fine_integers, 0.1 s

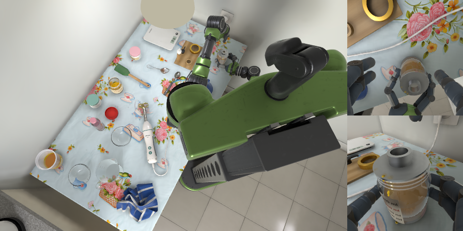R 536 -216 52, 92 16 -34, 17 -98 0, 65, tips 0 -41 146, 12 41 146, -12 40 146. L 587 -176 142, 0 0 -100, 26 -96 0, 91, tips 0 54 146, 12 -53 146, -12 -53 147. Base. Camera -118 350 1264, 28 -11 -95, -28 -96 3
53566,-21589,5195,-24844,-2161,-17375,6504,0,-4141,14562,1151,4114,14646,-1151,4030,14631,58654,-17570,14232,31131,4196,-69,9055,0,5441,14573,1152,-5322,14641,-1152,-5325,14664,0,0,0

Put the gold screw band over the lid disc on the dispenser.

53635,-21633,5134,-24858,-2136,-17358,5024,0,-2066,14280,1151,2415,14438,-1151,2330,14365,62542,-13337,12356,30708,6637,-82,9027,0,5434,14579,1152,-5365,14649,-1152,-5315,14672,0,-1,-1
